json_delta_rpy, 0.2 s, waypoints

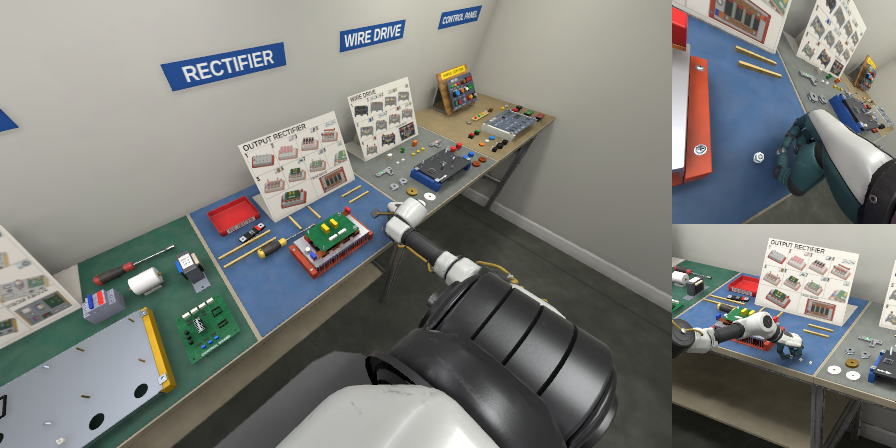R 401 -609 3, 6 -6 -100, 77 -63 9, 1, tips 18 34 107, 19 56 108, 7 44 67, -10 42 59, -21 40 54. Base. Head -39 48. Camera 51 -56 698, 52 -42 -75, -63 -77 0

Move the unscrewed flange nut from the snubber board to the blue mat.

{"arm": {"position": {"x": -0.1, "y": 0.1, "z": -0.7}, "grip": 0.00, "thumb": {"thumb_x": 0.0, "thumb_y": 1.0, "thumb_z": 0.0}, "index": {"index_x": 0.0, "index_y": -1.0, "index_z": 0.0}, "middle": {"middle_x": -0.1, "middle_y": 0.1, "middle_z": 0.0}, "ring": {"ring_x": -0.1, "ring_y": 0.0, "ring_z": -0.8}, "little": {"little_x": -0.4, "little_y": 0.0, "little_z": -0.8}}, "head": {"pan": 0.5, "tilt": 0.0}}
